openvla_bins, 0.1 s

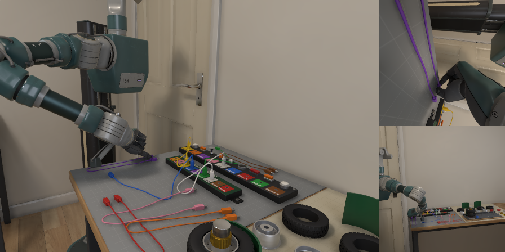R -147 102 827, 65 53 55, -54 -19 82, 0, tips 15 38 124, 16 59 125, 7 44 72, -10 40 64, -22 39 57. Base. Camera 293, 3 -98 -21

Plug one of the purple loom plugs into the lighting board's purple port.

128 128 128 128 128 128 0 128 128 128 128 128 128 128 128 127 128 128 127 128 128 128 128 128 128
